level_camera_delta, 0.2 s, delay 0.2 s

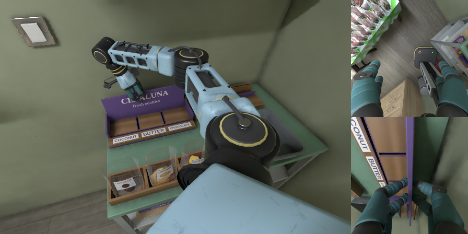R -154 444 555, 36 93 7, -28 3 96, 0, tips 18 -7 130, 19 9 130, -19 9 131, -19 -7 130. L -394 210 -232, 0 100 0, 47 0 88, 112, tips 19 66 131, 19 -66 131, -19 -66 131, -19 66 131. Base. Head -62 46. Camera 1431, 0 72 70, 100 0 0

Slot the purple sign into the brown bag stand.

R504506498503499504500t500524485i500466474m500463471r500535474 L500500500500500500500 B500500500
